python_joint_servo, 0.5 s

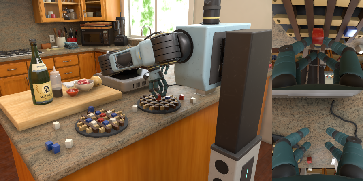R joints 102 43 -111 86 -80 78 -52, 534 -236 119, -1 0 -100, 3 -100 0, 34, tips 19 -25 131, 19 25 131, -19 25 131, -19 -25 131. L joints 72 17 -87 99 -85 93 -4, 321 -14 76, -37 -2 -93, 6 -100 0, 18, tips 19 17 131, 19 -17 131, -19 -9 128, -19 8 128. Torso joints 792. Base. Camera -426 784 469, 73 -61 -32, -65 -76 -2
right.servo_j([1.777, 0.755, -1.939, 1.498, -1.399, 1.361, -0.900])
right.gripper.move(0.034)
right.move_thumb(0.019, -0.025, 0.131)
right.move_index(0.019, 0.025, 0.131)
right.move_middle(-0.019, 0.025, 0.131)
right.move_ring(-0.019, -0.025, 0.131)
left.servo_j([1.264, 0.297, -1.512, 1.732, -1.490, 1.616, -0.078])
left.gripper.move(0.018)
left.move_thumb(0.019, 0.017, 0.131)
left.move_index(0.019, -0.017, 0.131)
left.move_middle(-0.019, -0.009, 0.128)
left.move_ring(-0.019, 0.008, 0.128)
torso.move(0.792)
base.move(0.000, 0.000, 0.000)

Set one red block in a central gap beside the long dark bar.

right.move_middle(-0.019, 0.024, 0.130)
left.servo_j([1.256, 0.294, -1.516, 1.733, -1.495, 1.607, -0.075])
left.gripper.move(0.003)
left.move_thumb(0.019, 0.008, 0.128)
left.move_index(0.019, -0.003, 0.126)
left.move_middle(-0.019, -0.005, 0.127)
left.move_ring(-0.019, 0.003, 0.126)
